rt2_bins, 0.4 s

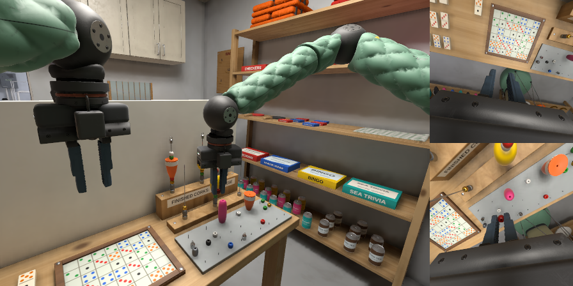R 615 119 140, 0 0 -100, -30 -95 0, 12. L 567 410 257, 0 0 -100, 5 -100 0, 24. Camera 215 438 401, 77 -58 -25, -60 -80 3

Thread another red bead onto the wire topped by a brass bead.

0 161 150 185 128 128 171 255 128 128 128 128 128 128 199
